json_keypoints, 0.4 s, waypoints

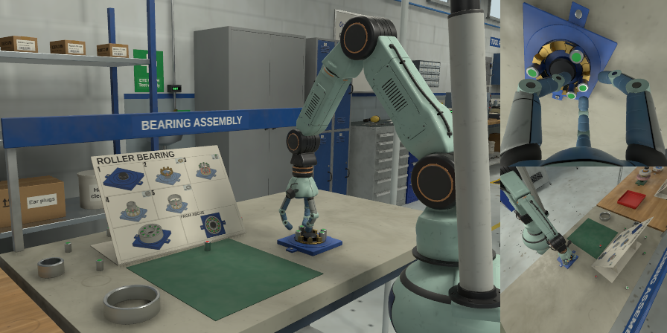R 381 -182 930, 0 0 -100, 87 -50 0, 47, tips 0 -30 147, 29 17 146, -27 15 146. Base. Camera -72 1038 1327, 45 -88 -17, -89 -46 1
{"arm": {"points": [381.2, -181.7, 1049.6, 351.8, -165.0, 929.8, 409.8, -198.1, 929.5], "thumb": [0.0, -30.3, 146.5], "index": [28.8, 16.6, 146.2], "middle": [-26.6, 15.3, 146.3]}, "base": [0.0, 0.0, 0.000]}

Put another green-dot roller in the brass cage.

{"arm": {"points": [380.9, -181.5, 1099.9, 352.6, -165.4, 980.0, 408.5, -197.3, 979.8], "thumb": [0.0, -30.5, 146.9], "index": [25.8, 15.1, 147.0], "middle": [-26.5, 14.8, 146.4]}, "base": [-0.2, 0.0, 0.000]}
